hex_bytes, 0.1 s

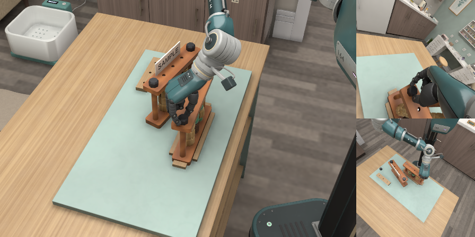R 9 872 843, 0 100 0, -96 0 -29, 7, tips 3 30 125, 26 60 126, 7 45 69, -10 42 61, -22 41 56. Base. Camera 1064, 0 72 69, 100 0 0

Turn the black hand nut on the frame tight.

800800800800800800FFF8158037FF7ED804801800800800800800800800800800800800800
